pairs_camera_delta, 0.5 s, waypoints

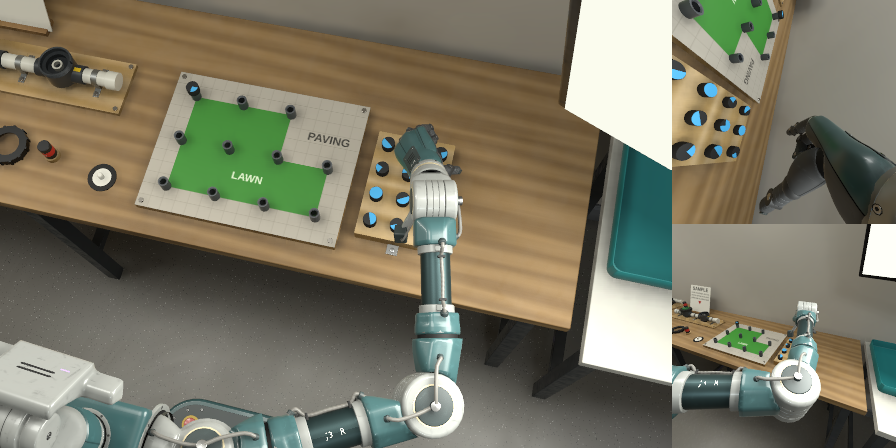R 180 -138 1416, 53 -23 82, -71 -65 28, 72, tips 15 -12 123, 16 105 124, 6 44 74, -10 40 66, -22 39 60. Base. Camera 1489, -6 -33 -94

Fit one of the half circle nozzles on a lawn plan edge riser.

position x=+4 y=+8 z=+23 grip=-25 thumb thumb_x=+0 thumb_y=+19 thumb_z=+1 index index_x=+0 index_y=-18 index_z=+1 middle middle_x=+0 middle_y=+0 middle_z=+0 ring ring_x=+0 ring_y=+0 ring_z=+0 little little_x=+1 little_y=+0 little_z=+0 | base forward=+0 left=+0 turn_left=+0.0
